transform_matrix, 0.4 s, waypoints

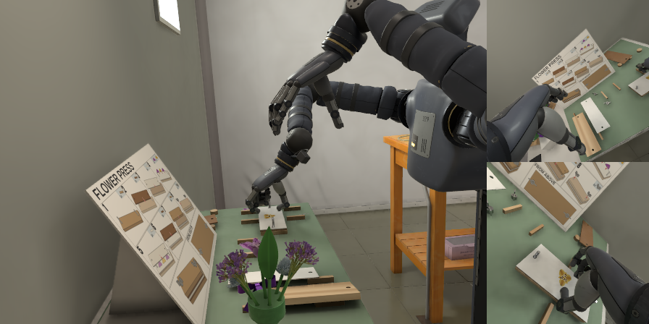R 540 -8 37, 0 0 -100, 99 17 0, 30, tips 16 16 107, 16 78 108, 6 44 74, -10 40 66, -22 39 59. L 456 301 321, 0 0 -100, -100 0 0, 96, tips 15 12 123, 21 -106 124, 4 -106 125, -13 -107 122, -28 -104 102. Base. Camera 546 1054 423, 5 -98 -21, -100 -3 -8
right matrix: -0.168 0.986 -0.003 0.540 0.986 0.168 0.001 -0.008 0.002 -0.003 -1.000 0.037; gripper: 0.030; thumb: 0.016 0.016 0.107; index: 0.016 0.078 0.108; middle: 0.006 0.044 0.074; ring: -0.010 0.040 0.066; little: -0.022 0.039 0.059
left matrix: 0.001 -1.000 0.001 0.456 -1.000 -0.001 0.000 0.301 0.000 -0.001 -1.000 0.321; gripper: 0.096; thumb: 0.015 0.012 0.123; index: 0.021 -0.106 0.124; middle: 0.004 -0.106 0.125; ring: -0.013 -0.107 0.122; little: -0.028 -0.104 0.102
base: 0.000 0.000 0.000

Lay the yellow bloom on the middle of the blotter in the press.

right matrix: -0.169 0.986 -0.003 0.540 0.986 0.169 0.002 -0.008 0.003 -0.003 -1.000 0.021; middle: 0.006 0.044 0.075; little: -0.021 0.039 0.059
left matrix: 0.001 -1.000 0.002 0.456 -1.000 -0.001 0.000 0.301 0.000 -0.002 -1.000 0.321
